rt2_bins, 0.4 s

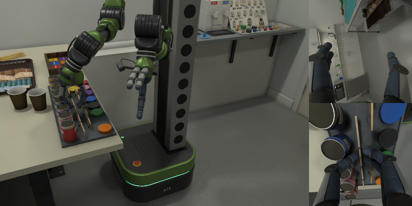R 459 287 802, 0 -1 -100, -100 -1 0, 11, tips 0 -15 145, 12 14 147, -12 14 147. L 323 600 952, 48 75 -46, -25 -38 -89, 126, tips 0 75 145, 12 -74 147, -12 -74 147. Base. Camera 547 1192 1306, -37 -79 -50, -91 41 3

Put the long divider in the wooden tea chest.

0 128 128 121 128 128 128 231 128 128 128 128 128 128 128 128 128 128 128 128 128 128 128 0 128 128 128 128 128 128 128 128 128 128 128 128
